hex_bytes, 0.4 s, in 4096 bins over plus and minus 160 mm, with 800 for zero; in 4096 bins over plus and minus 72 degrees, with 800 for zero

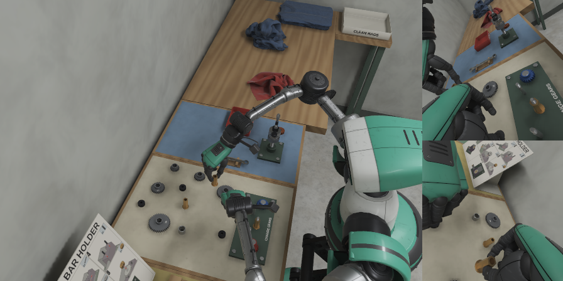R 53 1014 864, 0 100 0, -83 0 -55, 3, tips 15 34 124, 16 59 126, 7 44 65, -10 41 57, -21 41 52. L 127 1041 729, 1 100 3, 0 3 -100, 16, tips 15 -25 124, 16 -69 126, 7 -44 74, -10 -40 66, -21 -39 60. Base. Camera 1142, 3 70 72, 100 -4 0

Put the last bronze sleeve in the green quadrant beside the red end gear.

BF75E4809801801672FFF8008008008008008008018187F47F981F7E97FB80D7F443774380A7F17F764ED4E800800800800800800800800800800800800800800800800800800
